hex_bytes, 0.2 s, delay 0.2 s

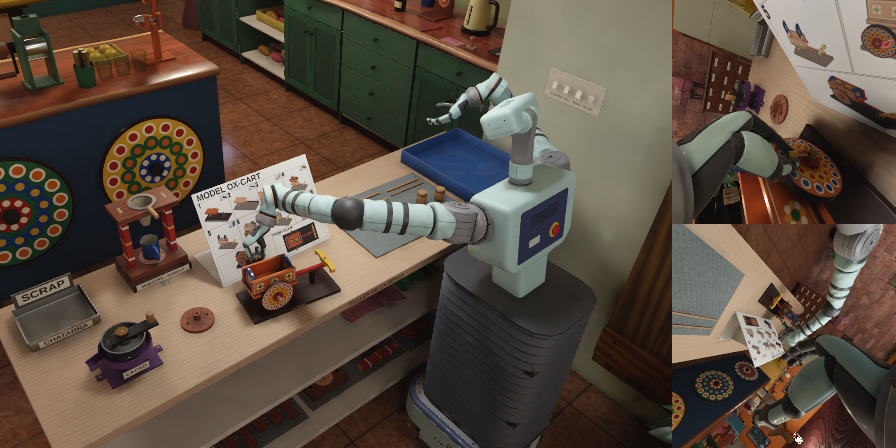R 359 866 1774, -80 36 48, -41 26 -87, 72, tips 12 -3 104, 18 81 105, 4 81 106. L -186 1177 1371, 26 93 -26, 85 -9 51, 0, tips 13 -30 104, 13 -49 105, 6 -37 56. Base. Camera 2088, 2 60 80, 100 -4 0

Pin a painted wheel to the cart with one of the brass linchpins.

8008008008008008001AD80080080080080080080080080080B80B82484F80B7E2FFF800800800800800800800800800800800800
